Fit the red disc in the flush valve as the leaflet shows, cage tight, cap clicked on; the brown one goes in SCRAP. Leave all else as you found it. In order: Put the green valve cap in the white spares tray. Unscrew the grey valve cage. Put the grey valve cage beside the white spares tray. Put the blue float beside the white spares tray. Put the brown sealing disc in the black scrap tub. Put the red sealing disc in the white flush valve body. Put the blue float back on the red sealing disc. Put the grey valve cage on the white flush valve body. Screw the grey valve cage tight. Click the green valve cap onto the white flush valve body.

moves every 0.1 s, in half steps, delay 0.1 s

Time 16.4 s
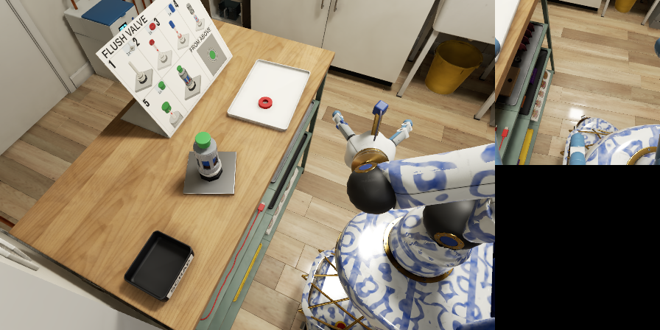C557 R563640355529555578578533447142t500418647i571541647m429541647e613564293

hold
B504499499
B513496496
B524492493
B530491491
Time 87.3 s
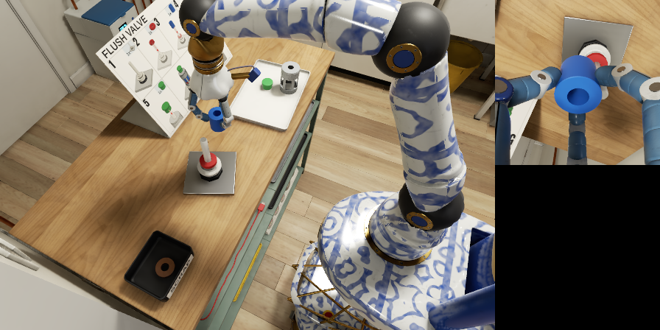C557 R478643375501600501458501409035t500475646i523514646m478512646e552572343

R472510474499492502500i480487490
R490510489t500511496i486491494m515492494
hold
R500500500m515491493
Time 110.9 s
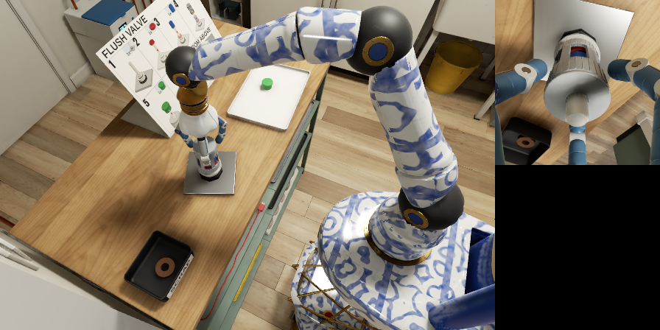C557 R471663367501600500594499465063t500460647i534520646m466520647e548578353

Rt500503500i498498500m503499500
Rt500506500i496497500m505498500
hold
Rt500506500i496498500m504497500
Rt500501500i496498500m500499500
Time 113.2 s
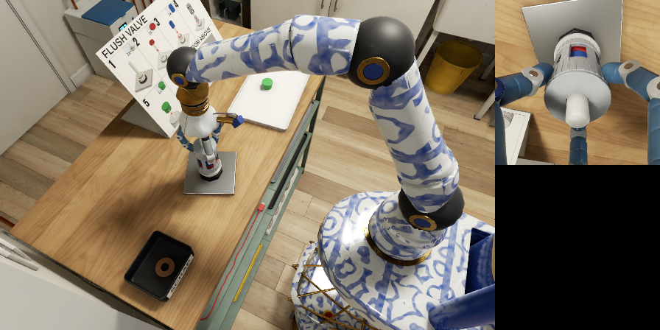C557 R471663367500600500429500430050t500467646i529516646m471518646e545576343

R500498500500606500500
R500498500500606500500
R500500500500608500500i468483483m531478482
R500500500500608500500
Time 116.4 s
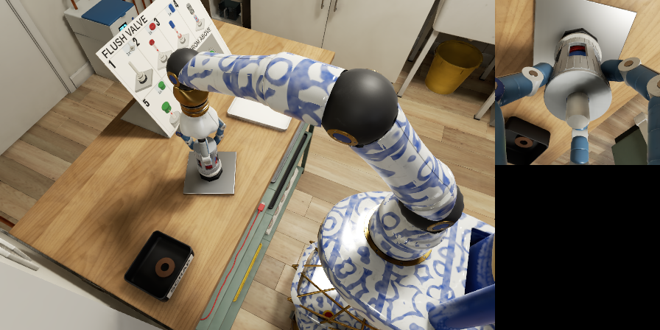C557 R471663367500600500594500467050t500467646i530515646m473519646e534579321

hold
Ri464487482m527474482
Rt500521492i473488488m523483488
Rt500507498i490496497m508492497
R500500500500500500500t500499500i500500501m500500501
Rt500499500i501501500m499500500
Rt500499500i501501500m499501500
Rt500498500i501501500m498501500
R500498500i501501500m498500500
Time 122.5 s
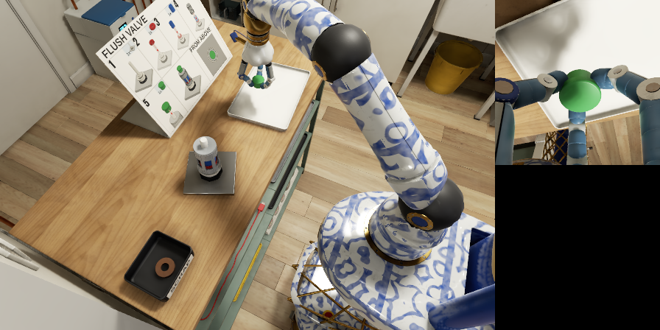C557 R504670433500600501595500532025t500481645i519511645m482510645e539591362

R451454408498470499500
R452456406498470499500m525488485
R452458406499470497500
R452460406498472499500
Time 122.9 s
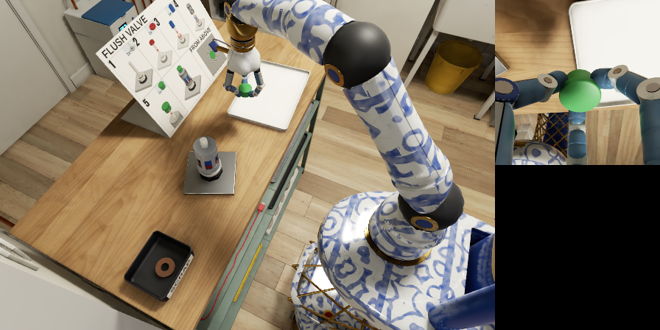C557 R495660414500600501585500552025t500481645i520511645m482510645e540581349

R450460405498472499500
R452462406498472499500
R452466406498472499500
R453470404498472499500
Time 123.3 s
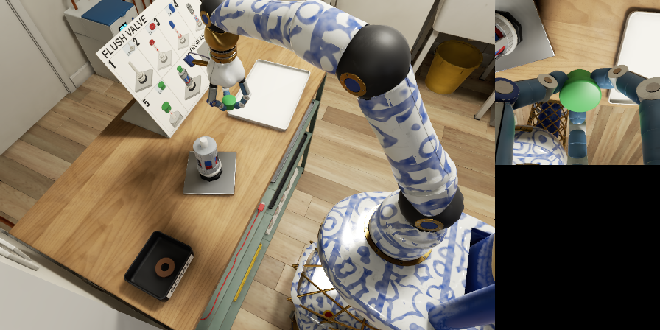C557 R485652394500600501573499568025t500481644i520511645m482510645e542576339

R449472403500470500500
R450478405500472500500
R456488412498474499500
R468502435498480499500
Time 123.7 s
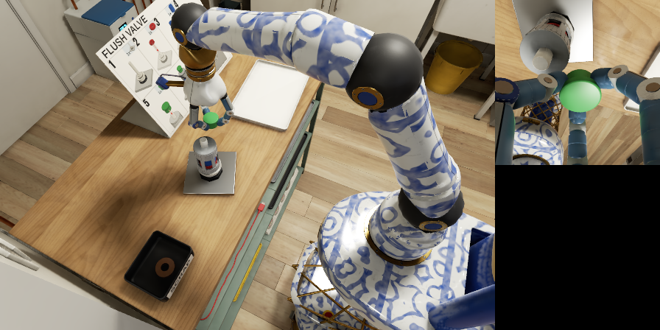C557 R475647374500600501558499582025t500481644i520511645m482510645e543574331

R480512462499488502500
R491510485499494502500
hold
hold
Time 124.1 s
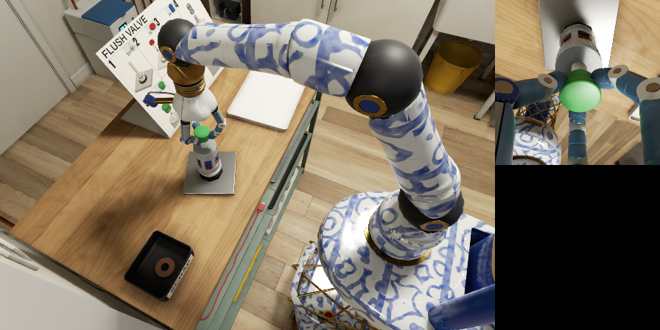C557 R471649367500600501550499586025t500481644i520511645m482510645e542574328

hold
R502502501
R502506501498500499500t500517491i474486485m525489485
R500510500
R500512500
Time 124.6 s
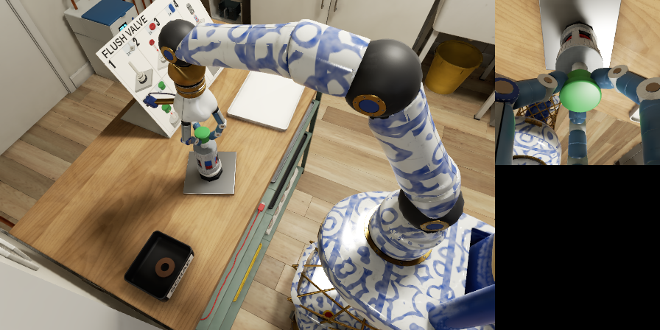C557 R471650367500600500550500586025t500481644i520511645m482511645e542574329

R500512500
R500510500
R500508500
hold
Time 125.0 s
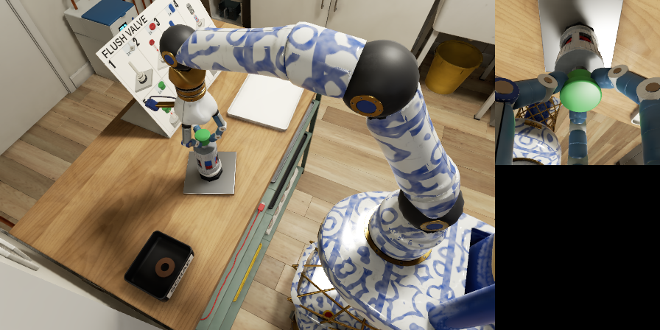C557 R471652367500600500550500586025t500482644i520511645m482511645e541575329

hold
hold
R502506501
R502512501
R500516500
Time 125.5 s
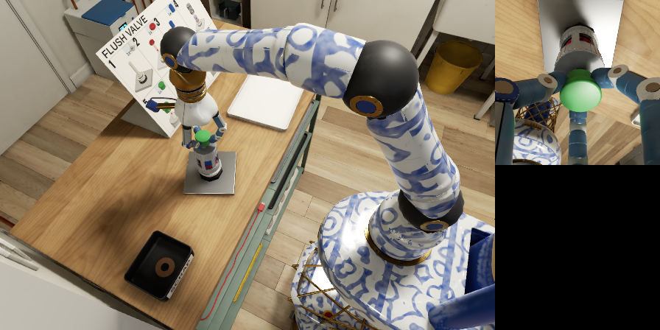C557 R471653367500600500550500586025t500481644i520511645m483511645e541575329

R500516500
R502516501
R500520500i473487484
hold
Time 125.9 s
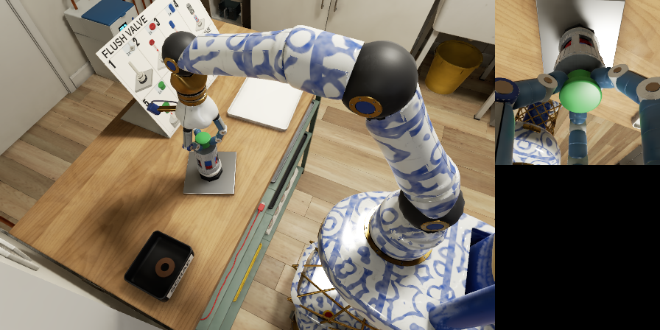C557 R471655367500600500550500586025t500482644i520511645m483510644e541575329

R502514501t500518491i474486485m523486486
R502508501
R502502501
hold
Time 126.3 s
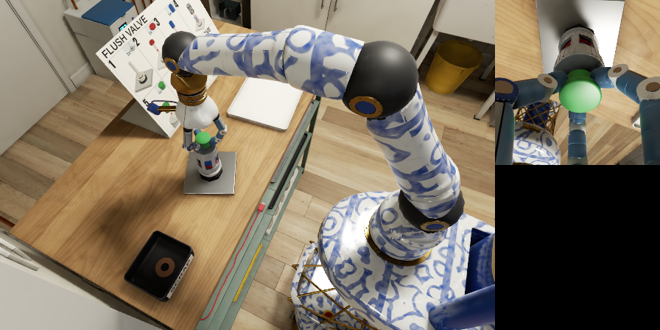C557 R471655367500600500550500586025t500481644i520510644m483510644e541575329

R500502500
hold
hold
R500500500
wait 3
R500502500500498500500t500516492i478488488m521489488
Rt500507497i490495496m509495496
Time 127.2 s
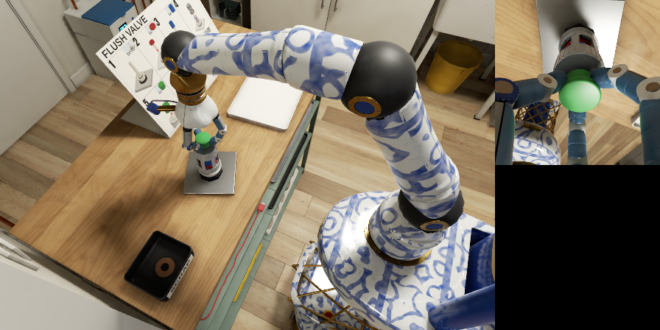C557 R471655367500600500550500586025t500481645i520510645m482510644e541575329

R503502499500498500500t500499500i500500501m500500501
Rt500499500i501500500m499500500
Rt500499500i501500500m499501500
R500502500t500498499i501501499m498501499
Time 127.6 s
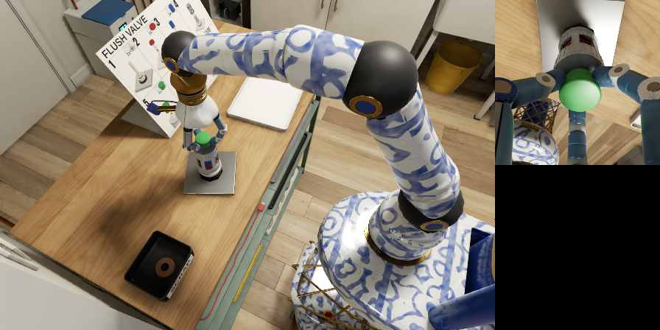C557 R471655367500600500549500587029t500479645i522511646m481510645e541575329

R500492500t500495500i503502500m496502500
R500478500t500487501i510507501m490506501
R502458501504500506500t500482502i515510501m485509502
R503446499505500513500t500480501i518512500m483511501
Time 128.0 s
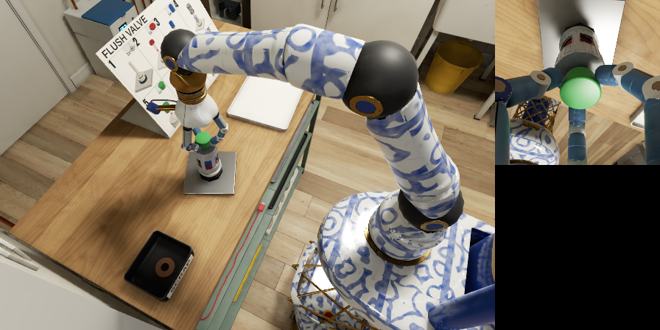C557 R471653367500600500549500587039t500473645i526514646m477513645e541575329

R506446496509500524500t500481501i517510501m482511501
R508452497512500532500t500487500i510506500
R513456495515500535500i504502500
R516458494515500535500
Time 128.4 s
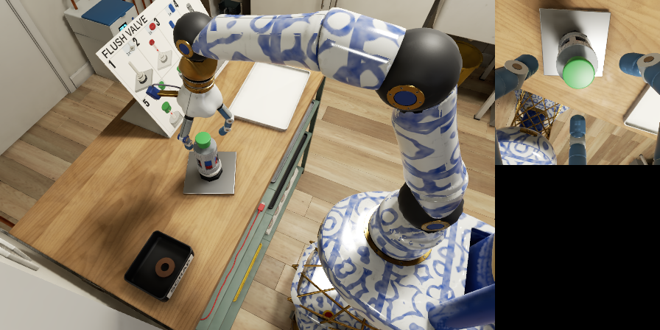C557 R471643366485599506549502587085t500450647i545526647m457525647e553568326

R519460491515500535500
R522462490517500536500
R526466490517500536500
R529470489515500535500
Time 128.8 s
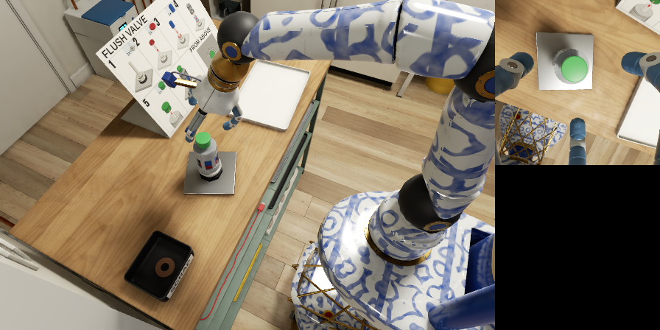C557 R475634365460590517548505588089t500447646i546526646m455526647e573562323

R532472488515500535500
R535474485515500535500
R538476484513500534500
R538478484513500534500
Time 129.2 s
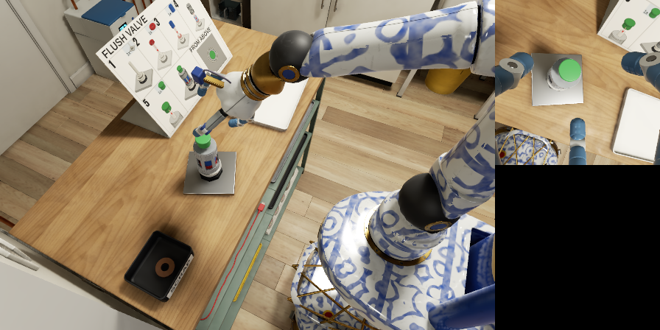C557 R480628363439575526546508588089t500447646i546526646m454527647e594561322

R532484488512500527500
R522492490508500517500
R511496494503500508500
hold
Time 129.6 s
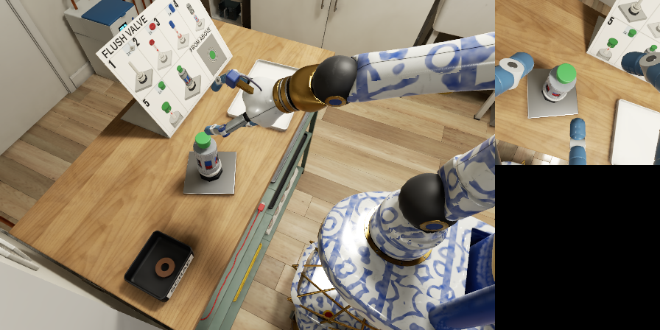C557 R487624360425559531545510589089t500447646i546526646m454527647e608563317

R500500500
hold
hold
hold
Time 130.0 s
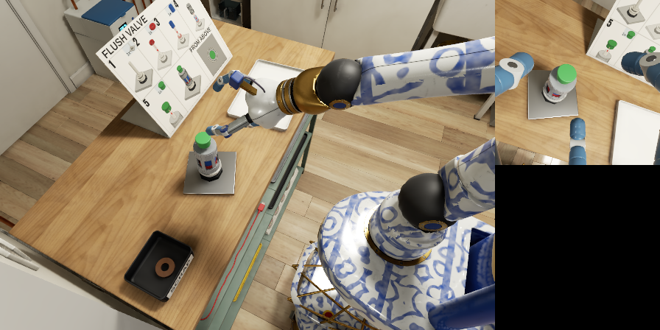C557 R487624360425558531544510589089t500447646i546526646m454527647e608563316

hold
hold
hold
hold
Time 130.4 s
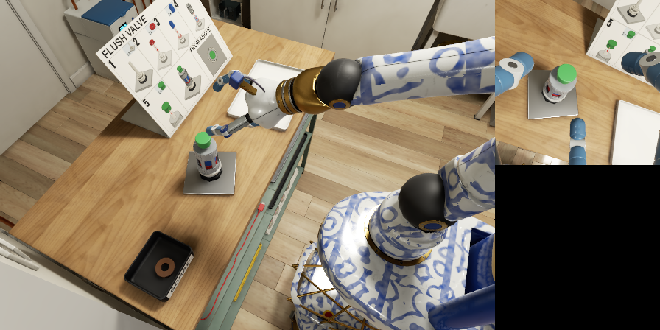C557 R487624360425558531544510589089t500447646i546526646m454527647e608563316

hold
hold
hold
hold
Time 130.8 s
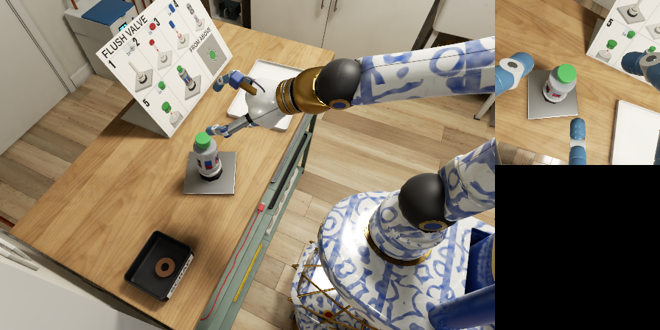C557 R487624360425558531544510589089t500447646i546526646m454527647e608563316

done
